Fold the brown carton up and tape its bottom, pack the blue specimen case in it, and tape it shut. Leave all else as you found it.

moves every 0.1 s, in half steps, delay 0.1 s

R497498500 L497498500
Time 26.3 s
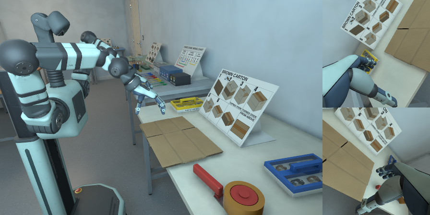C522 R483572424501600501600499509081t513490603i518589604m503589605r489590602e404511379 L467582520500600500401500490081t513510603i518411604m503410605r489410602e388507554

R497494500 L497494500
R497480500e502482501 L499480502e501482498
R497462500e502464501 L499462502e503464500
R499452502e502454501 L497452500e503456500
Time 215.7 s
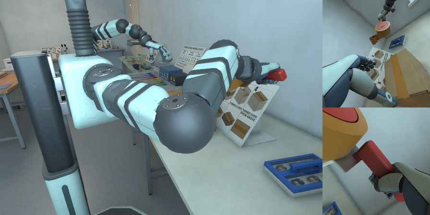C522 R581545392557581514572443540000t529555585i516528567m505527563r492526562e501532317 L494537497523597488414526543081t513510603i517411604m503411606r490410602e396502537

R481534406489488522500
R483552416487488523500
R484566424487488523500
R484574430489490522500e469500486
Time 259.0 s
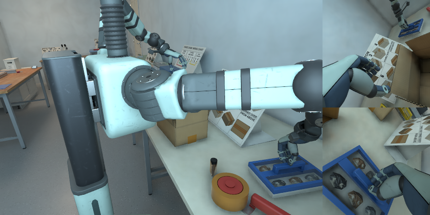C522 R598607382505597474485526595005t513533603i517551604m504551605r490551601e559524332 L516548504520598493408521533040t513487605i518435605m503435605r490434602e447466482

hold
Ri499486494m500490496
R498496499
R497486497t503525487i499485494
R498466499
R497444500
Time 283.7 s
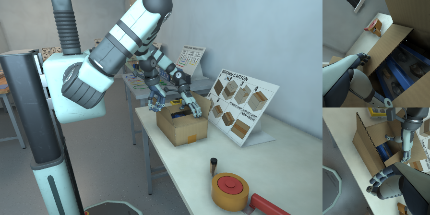C522 R484579450465591477576542549006t513530605i517548605m504548605r490549602e493484396 L527601476502600497456504590081t513531589i518390589m503389590r489389588e465509502

R500498500
hold
R502500501 Lm500506504
hold
R500500500 Lt498499501
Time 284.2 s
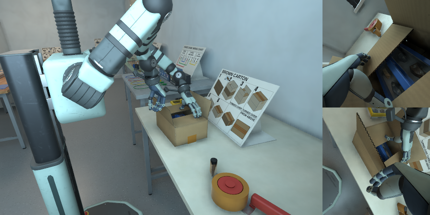C522 R484579450465591477576542549006t513530605i517548605m504548605r490549602e493484396 L527601476502600497456504590081t513531589i518390589m503389590r489389588e465509502

Lm500507504
R504496501
R512494505m499500500
R523490510 Lt498499501
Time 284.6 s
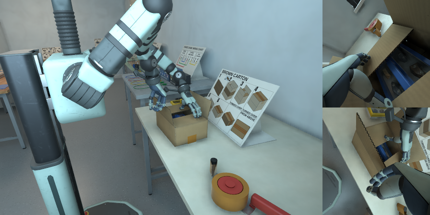C522 R485579450465591477576542549006t513530605i517548605m504548605r490549602e493484396 L527601476502600497456504590081t513531589i518390589m503389591r489389588e465509502

R535484515
R542482516
R544484517e508510499
R545492518500500503500m500503501
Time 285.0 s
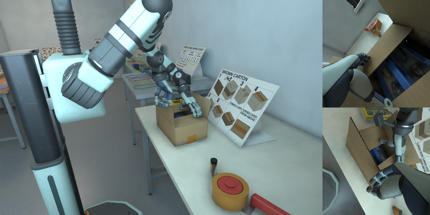C522 R493575453465591477577542549005t513530605i517548605m503546604r490549602e493483395 L527601476502600497456504590081t512531589i518390589m503389591r489389588e465509502

R545502518 Lm500508504
R544512517500500500500m500505502 Lt499500501
R541522517
R536530516501498498500m500506502
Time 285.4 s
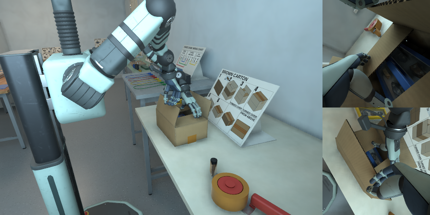C522 R502576457464591477576542549004t513530605i517548605m503545604r490548602e495486397 L527601476502600497456504590081t512531589i518390589m503389591r489389588e465509502

R532536512501496498500m500507503 Lm501507504
R527540508503490497500m500508503
R523542501507480492500m500508503 Lt498499500
R517538496509472489500
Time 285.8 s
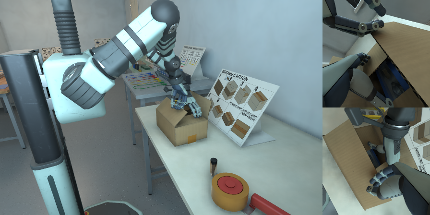C522 R510583459468592477575539554005t513530605i517548605m503547605r490548602e498491400 L527601476502600497456504590081t513531590i518390589m503389591r489389588e465509502

R509532489512468489500
R502530486512468489500m500506502
R495528482511470491500
R490526481511472494500m500503501 Lm500508504
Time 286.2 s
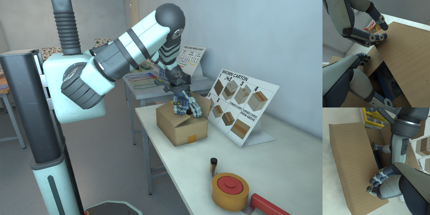C522 R512590457482596479564528572007t513530605i517548605m504550606r490548602e501494395 L527601476502600497456504590081t512531589i518390589m503389591r489389588e465509502

R486526480511474494500
R485526481510478495500m500502501
R485522484507482495500 Lt499500500
R489516488504488498500m499502501
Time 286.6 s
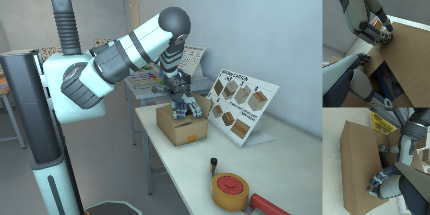C522 R511594454491598484551518584007t513530605i517548605m504550605r490548602e504497388 L527601476502600497456504590081t512531589i518390589m503390591r489389588e465509502

hold
Rm499501501
hold
Ri501500501m500500502 Lm500507503
L496494505
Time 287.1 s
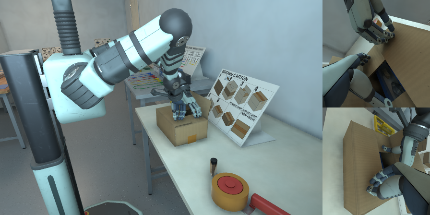C522 R511595453492599486548516586006t513530605i517548605m503550605r490548602e504498385 L527601476502600497456504590081t512531589i518390589m503390591r489389588e465509502

L494472510t500499500
Rm500500501 L493442517
Ri500501500 L491412522t501500500m500496499
Ri500502500 L492408525498496499500m500494497
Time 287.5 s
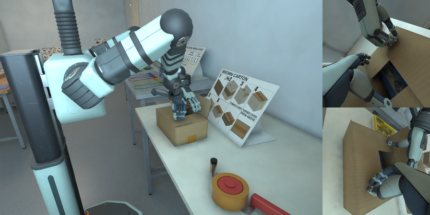C522 R511595454492599486548517586005t513530605i518547606m503548606r490548602e504498385 L526592479501600497456503590081t512531589i518390589m503396594r489389588e463504503

L492422525498488499500m500494497
R493506496m500501500 L496444526498482499500
L497462527497476497500
Ri500501500 L499472528497472497500
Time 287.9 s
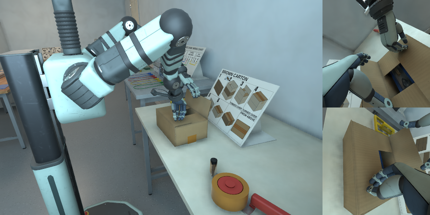C522 R511595453492599486548516586005t513530605i518548605m503548606r490548602e504498385 L525577485503600496448505585081t512531589i518390589m503390591r489389588e456493505

L499476528496470499500
L499476526496470499500
L499476526497470497500
Ri500502501 L499478523498472496500
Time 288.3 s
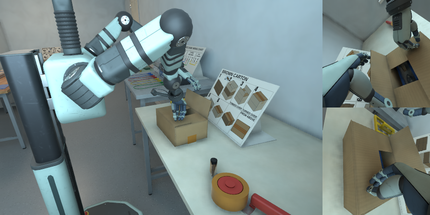C522 R511595453492599485548517586005t513530605i518548605m503548605r490548602e504498385 L525572491506600494430508571081t512531589i518390589m503390591r489389588e451488507

L498484517497478497500
L499490510498486499500
hold
hold
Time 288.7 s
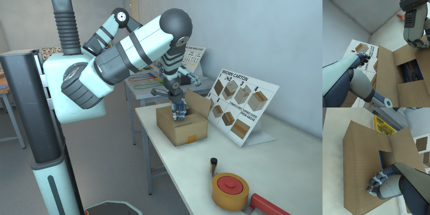C522 R511595453492599486548517586006t513530605i518548605m503548605r490548602e504498385 L525569494509599493421511560081t512531589i518390589m503390591r489389588e447484507

L497500500
hold
Li500501501
Lt500496505i500505506m500503503r500501501
Lt501490509i500512510m500508507r500506505
Lt502485512i500517512m500516512r500510508
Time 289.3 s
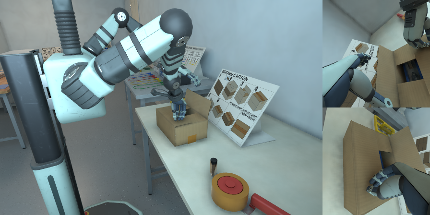C522 R511595453492599486548517586006t513530605i518548605m503548605r490548602e504498385 L525569494508599494421511560081t513529591i518392593m503391592r489389588e447484507

Lt501484510i500512508m500517511r500518512
Lt501488506i500510505
Lt499493503i500506503m500507504
Rm500501500 Lr500505503
